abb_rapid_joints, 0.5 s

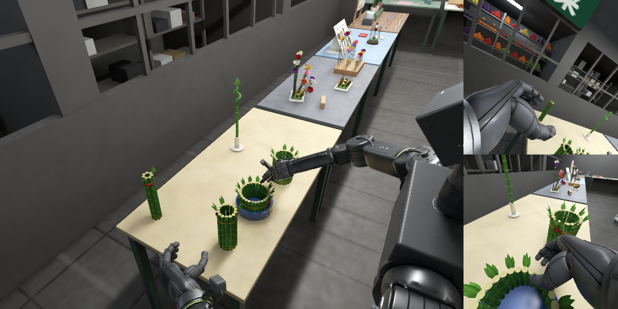R joints 54 49 -82 71 24 -57 148, 616 -413 134, 55 15 -82, 8 -99 -12, 26, tips 12 20 104, 19 60 107, 3 58 106, -11 55 101, -24 74 92. L joints -5 57 22 129 82 -44 66, 470 252 496, 30 -91 -30, -95 -29 -7, 50, tips 13 -10 104, 18 -71 105, 3 -73 105, -10 -72 102, -23 -73 92. Torso joints 936. Base. Camera 191 525 1022, 43 -68 -59, -85 -53 -1
T_ROB_R: MoveAbsJ [53.8,48.9,-81.8,70.7,24.4,-57.2,148.1], vmax, fine, tool0;
T_ROB_R: g_MoveTo 25.9;
T_ROB_R: Set_thumb [11.7,20.3,104.5];
T_ROB_R: Set_index [18.7,60.0,106.6];
T_ROB_R: Set_middle [2.5,57.8,105.5];
T_ROB_R: Set_ring [-11.1,54.8,100.7];
T_ROB_R: Set_little [-24.1,73.6,91.9];
T_ROB_L: MoveAbsJ [-4.5,56.5,21.6,129.3,82.5,-44.0,66.0], vmax, fine, tool0;
T_ROB_L: g_MoveTo 49.5;
T_ROB_L: Set_thumb [12.8,-9.8,104.5];
T_ROB_L: Set_index [17.6,-71.4,105.5];
T_ROB_L: Set_middle [3.4,-72.5,105.3];
T_ROB_L: Set_ring [-10.5,-72.4,102.2];
T_ROB_L: Set_little [-22.7,-72.6,92.0];
Set_torso [936.1];
Set_base [0.0,0.0,0.0];

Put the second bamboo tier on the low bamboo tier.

T_ROB_R: MoveAbsJ [51.6,76.5,-83.1,103.9,15.9,-47.4,148.7], vmax, fine, tool0;
T_ROB_R: g_MoveTo 42.1;
T_ROB_R: Set_thumb [12.7,11.6,104.5];
T_ROB_R: Set_index [18.2,67.1,105.2];
T_ROB_R: Set_middle [3.5,66.8,105.6];
T_ROB_R: Set_ring [-11.0,66.6,101.9];
T_ROB_R: Set_little [-23.2,76.8,91.1];
T_ROB_L: MoveAbsJ [8.5,57.8,2.4,112.6,102.1,-55.7,29.3], vmax, fine, tool0;
T_ROB_L: g_MoveTo 49.8;
T_ROB_L: Set_thumb [13.0,-7.8,104.3];
T_ROB_L: Set_index [17.6,-70.9,105.4];
T_ROB_L: Set_middle [3.4,-70.2,105.1];
T_ROB_L: Set_ring [-10.5,-71.3,102.2];
T_ROB_L: Set_little [-22.6,-72.3,92.1];
Set_torso [935.3];
Set_base [0.1,0.1,0.0];
